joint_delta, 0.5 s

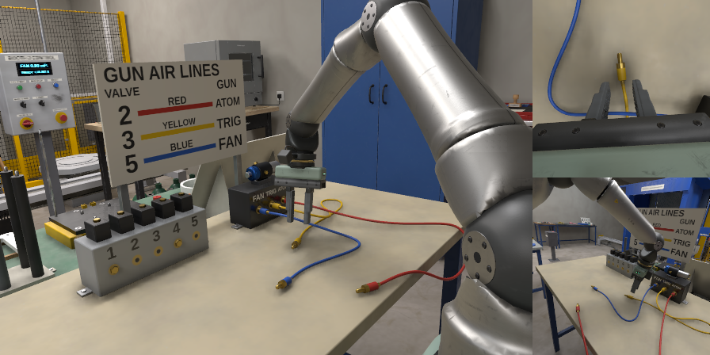R joints 41 46 13 81 -2 62 -138, 538 -283 64, -7 20 -98, 95 32 0, 30. Torso joints 530. Camera -15 423 411, 65 -71 -26, -74 -67 -4

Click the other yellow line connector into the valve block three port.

R497517500518494466497500
